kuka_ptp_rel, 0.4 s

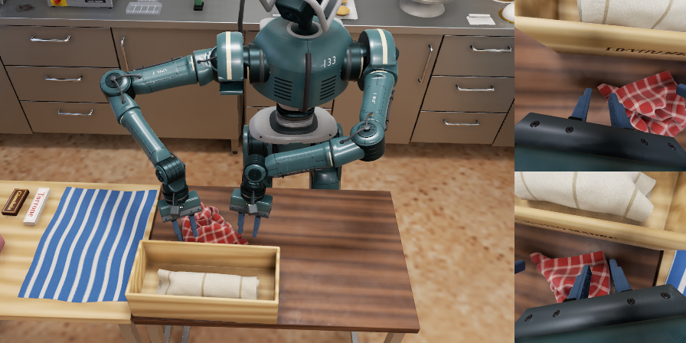R joints 60 81 -82 115 -109 53 21, 415 -350 64, 31 14 -94, 31 -95 -4, 34. L joints 82 -14 -104 76 -111 71 -100, 409 -176 64, 26 -11 -96, -29 -96 3, 32. Torso joints 472. Base. Camera 1245 -200 1171, -69 4 -72, 5 100 1

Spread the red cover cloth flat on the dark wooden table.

R: PTP_REL {A1 -0.01, A2 0.01, A3 0.01, A4 0.09, A5 -0.04, A6 0.03, A7 0.09}
L: PTP_REL {A1 -1.43, A2 -0.76, A3 -1.01, A4 -2.24, A5 -0.65, A6 -1.29, A7 -0.78}
